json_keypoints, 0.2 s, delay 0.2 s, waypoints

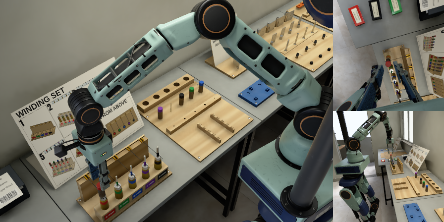R 300 505 196, 0 1 -100, 98 17 0, 36. Base. Camera -303 677 1049, 60 -39 -70, -54 -84 1
{"arm": {"points": [299.5, 504.3, 315.8, 272.0, 500.1, 195.8, 327.4, 509.9, 195.9]}, "base": [0.0, 0.0, 0.000]}

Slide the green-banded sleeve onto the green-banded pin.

{"arm": {"points": [339.5, 432.9, 330.9, 311.8, 434.3, 210.8, 368.0, 432.2, 211.0]}, "base": [-0.1, 0.1, 0.000]}
